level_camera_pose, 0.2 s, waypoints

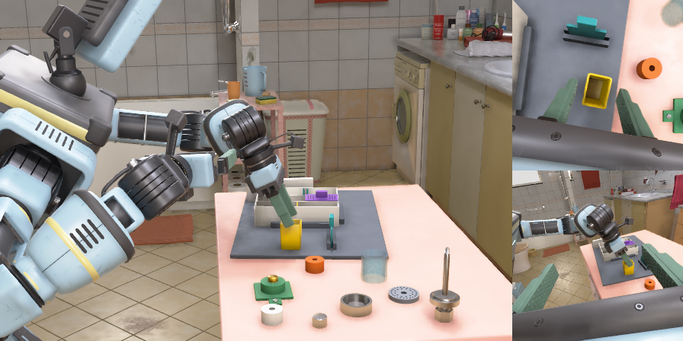R -106 320 1178, 22 7 97, 97 -9 -21, 110. L 57 523 1455, 43 90 -6, -14 0 -99, 52. Base. Camera 603, -1 28 96, 100 2 0
R474580545522507597597491479110 L514631614543590494486500401052 B500500500

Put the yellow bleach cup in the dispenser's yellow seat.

L514633614543590494486500401052
